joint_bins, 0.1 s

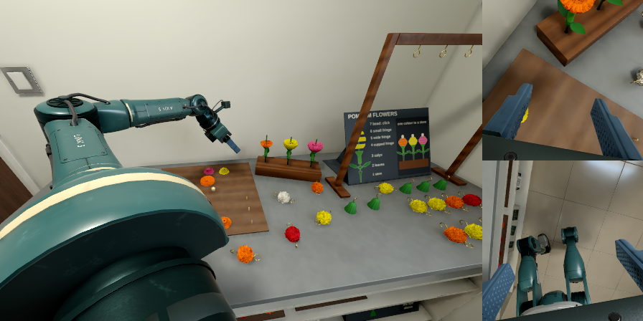R joints 144 35 -112 97 -47 97 -123, 388 -152 374, 0 0 -100, 0 -100 0, 110. L joints 52 105 -59 89 -64 51 -29, 414 601 171, 58 -10 -81, -15 -99 1, 65. Torso joints 348. Base. Head 55 32. Camera 81 73 497, 49 69 -54, 82 -58 0

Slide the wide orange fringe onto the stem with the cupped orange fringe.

128 128 128 128 128 128 128 255 132 134 109 129 141 119 111 150 129 128 128 128 128 128
